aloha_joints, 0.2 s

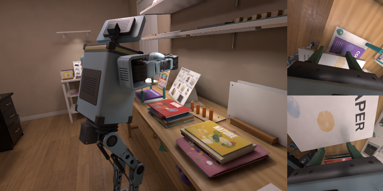R joints 109 -1 -87 85 91 -96 9, 422 76 192, -2 -6 -100, 97 -23 0, 70. L joints 108 61 -86 98 87 -95 -66, 494 376 193, 1 6 -100, 97 -23 -1, 71. Torso joints 465. Base. Camera -534 -938 535, 63 72 -31, 74 -67 -7
[1.881, 1.058, -1.495, 1.712, 1.520, -1.658, -1.157, 0.64, 1.903, -0.019, -1.526, 1.478, 1.584, -1.677, 0.164, 0.64, 0.465, 0.000, 0.000, 0.000]

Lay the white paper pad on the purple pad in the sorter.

[1.872, 0.961, -1.481, 1.569, 1.537, -1.651, -1.273, 0.64, 1.900, -0.042, -1.517, 1.404, 1.567, -1.650, 0.165, 0.64, 0.465, 0.000, 0.000, 0.000]
